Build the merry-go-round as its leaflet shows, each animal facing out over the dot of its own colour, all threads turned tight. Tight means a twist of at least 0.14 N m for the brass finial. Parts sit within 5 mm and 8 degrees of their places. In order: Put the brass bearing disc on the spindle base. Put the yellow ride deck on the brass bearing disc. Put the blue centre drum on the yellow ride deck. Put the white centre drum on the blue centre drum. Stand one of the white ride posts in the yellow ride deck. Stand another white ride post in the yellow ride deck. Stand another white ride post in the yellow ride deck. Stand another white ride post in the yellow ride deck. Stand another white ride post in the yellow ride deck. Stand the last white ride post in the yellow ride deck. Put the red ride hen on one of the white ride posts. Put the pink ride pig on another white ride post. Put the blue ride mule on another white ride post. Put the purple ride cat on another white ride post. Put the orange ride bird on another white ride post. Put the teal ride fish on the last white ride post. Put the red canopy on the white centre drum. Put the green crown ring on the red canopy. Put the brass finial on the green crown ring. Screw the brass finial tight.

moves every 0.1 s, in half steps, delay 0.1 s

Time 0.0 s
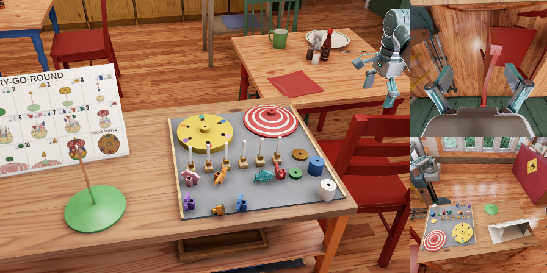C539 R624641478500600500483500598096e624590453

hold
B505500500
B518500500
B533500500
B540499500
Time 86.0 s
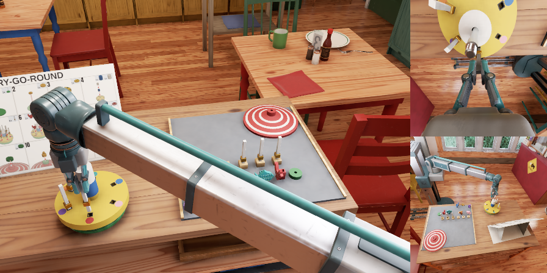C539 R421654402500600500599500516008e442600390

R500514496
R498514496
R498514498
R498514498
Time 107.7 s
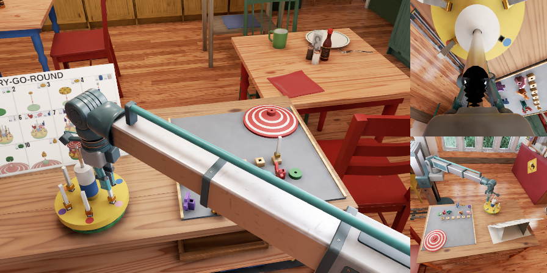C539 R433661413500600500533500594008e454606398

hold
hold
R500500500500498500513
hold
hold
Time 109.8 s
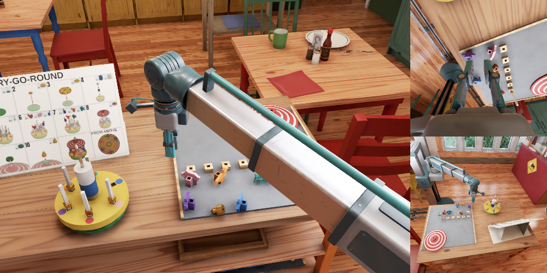C539 R477648431499600500515500599021e492595412

R632516558500484498500
R634516556500484500500
R634516556500486500500
R634516556500486500500
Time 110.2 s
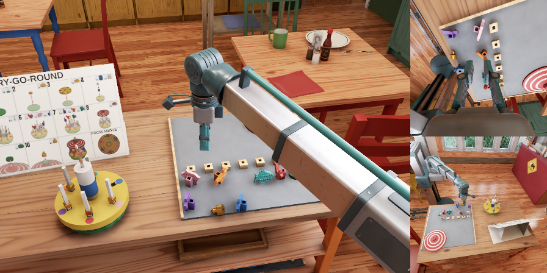C539 R499651440500600500506500600021e511597420

R632516558502484498500
R632516558502484498500
R632516558500484498500
R632516556500484500500
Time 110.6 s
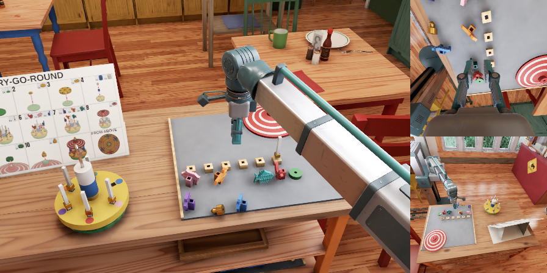C539 R521653449500600500498500600021e531600427

R632516556500484500500
R626516553500486500500
R613514548500488498500
R591516541500490498500
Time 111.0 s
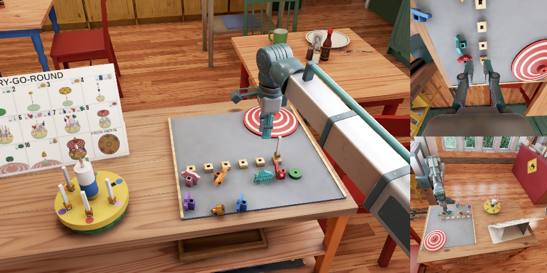C539 R542656458499600500489500599021e550602434

R562522527502492498500
R537526515
hold
R506510502
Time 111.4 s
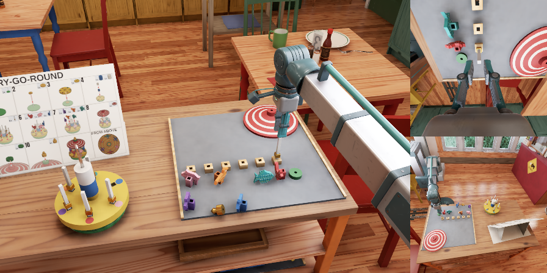C539 R552659462500600500485500599021e560605439

hold
hold
R500512500
R500526502
R500540502
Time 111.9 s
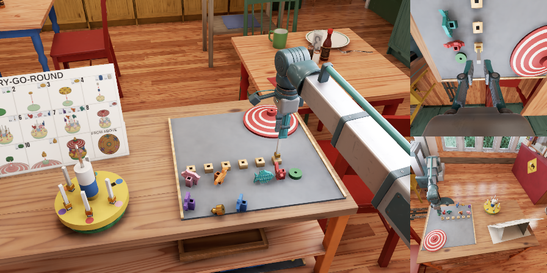C539 R553660463500600500485500599021e561606439

R500546502
R500540500
R500532498
hold
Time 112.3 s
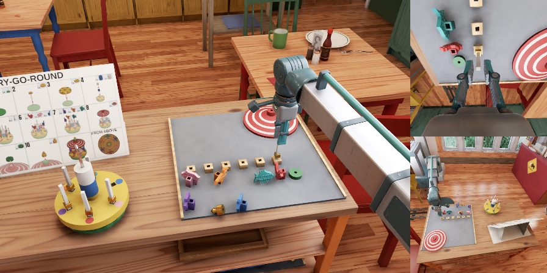C539 R553667463500600500485500599021e561612439

R500508500
hold
R500502500500498500479
R500500500
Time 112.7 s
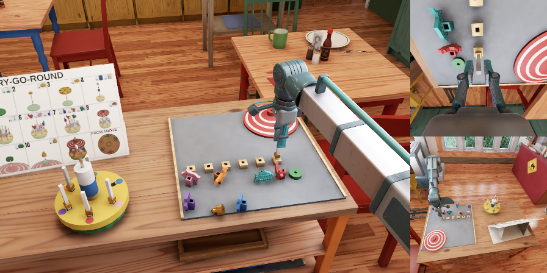C539 R553669463500600500485500599021e561614439

hold
hold
hold
hold
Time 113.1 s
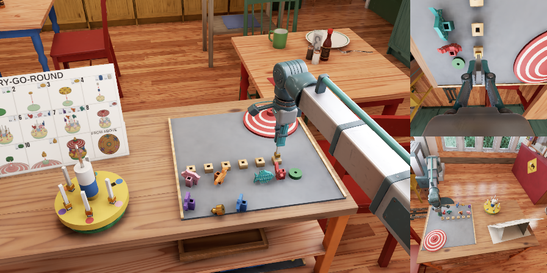C539 R553669463500600500484500599008e561614439

hold
hold
R500480500
R500458500
R490426497
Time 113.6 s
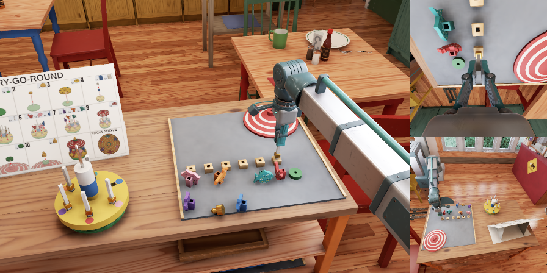C539 R553669463500600500484500599008e561614439

R476408492500498500500
R443412484498494500500
R410432475498488500500
R382460467498486500500
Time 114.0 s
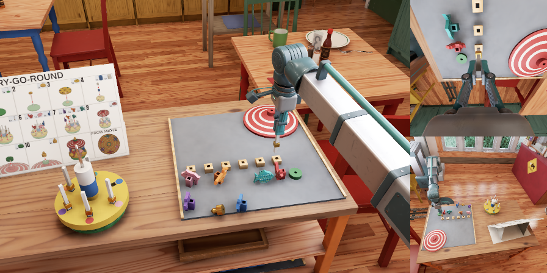C539 R549656462500600501483499599008e558602438

R368482462500484500500
R365494460500482500500
R363500460500482502500
R363500460500482502500
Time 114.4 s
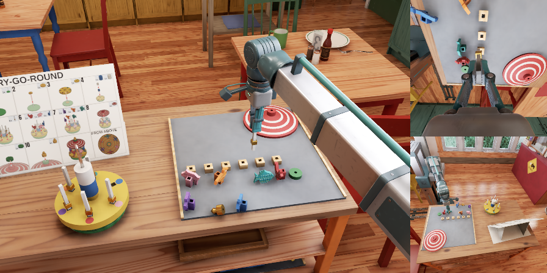C539 R529651456501600500474500597008e540598434

R362500462500482502500
R363500460500482500500
R363500460500482500500
R363502460500484500500
